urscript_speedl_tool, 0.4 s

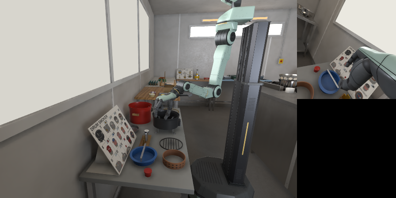R 74 336 874, -28 93 -24, -85 -36 -39, 35, tips 20 17 149, 20 90 150, 8 53 90, -13 48 80. Base. Camera 597, 0 25 97, 100 0 0

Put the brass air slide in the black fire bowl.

speedl(in_tool([-0.099, 0.001, 0.087, 0.10, -0.18, -0.79]), a=5)
rq_move(194)
set_thumb([0.000, 0.002, 0.000])
set_index([0.000, -0.004, 0.000])
set_middle([0.000, 0.000, 0.000])
set_ring([0.000, 0.000, 0.000])
set_base([0.000, 0.000, 0.000])
